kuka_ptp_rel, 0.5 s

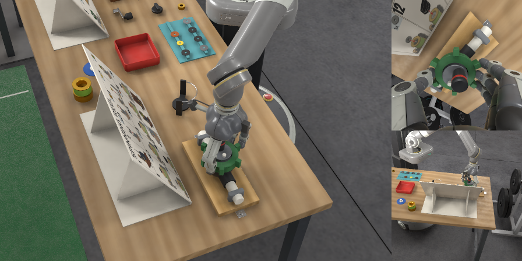R joints -31 50 -49 83 17 78 156, 689 6 95, 0 0 -100, -92 38 1, 88, tips 0 -60 176, 30 57 178, 0 51 178, -30 56 178. Torso joints 720. Camera 1629 29 1272, -65 -7 -76, -14 99 3

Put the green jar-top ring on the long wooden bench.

PTP_REL {A1 6.30, A2 -4.42, A3 11.26, A4 0.01, A5 -8.36, A6 -4.26, A7 -38.00}
GRIP(72.6)
SET_thumb({thumb_x 0.0, thumb_y 3.8, thumb_z -0.5})
SET_index({index_x 0.0, index_y -3.1, index_z -0.4})
SET_middle({middle_x 0.0, middle_y -3.8, middle_z -0.7})
SET_ring({ring_x 0.0, ring_y -3.2, ring_z -0.5})
